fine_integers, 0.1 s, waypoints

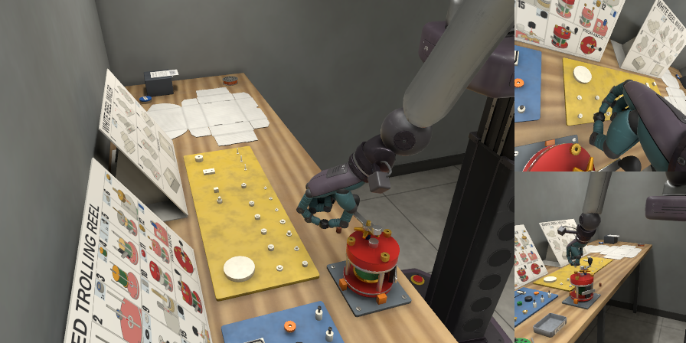R 430 201 121, 0 0 -100, 89 -46 1, 5, tips 18 32 106, 18 60 108, 6 45 63, -10 43 56, -22 41 51. Base. Camera 629 773 614, -11 -84 -53, -99 15 -3
43024,20056,12088,26788,16312,36,550,1808,3204,10632,1836,6047,10840,642,4460,6309,-1035,4302,5566,-2197,4143,5062,0,0,0

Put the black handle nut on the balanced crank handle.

37236,21928,17088,22594,21881,-54,0,1843,3561,10404,1909,5560,10580,643,4462,6300,-1012,4246,5590,-2154,4143,5052,-3,2,6
